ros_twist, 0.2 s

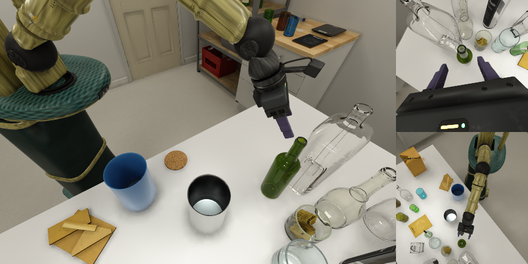R 791 -64 1111, 55 -5 -83, -8 -100 1, 70. Camera 635 -434 1439, -13 66 -74, 98 19 0

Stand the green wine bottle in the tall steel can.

twist: {linear: {x: 0.035, y: -0.008, z: -0.039}, angular: {x: -0.02, y: -0.07, z: -0.01}}
gripper: {position: 0.070}
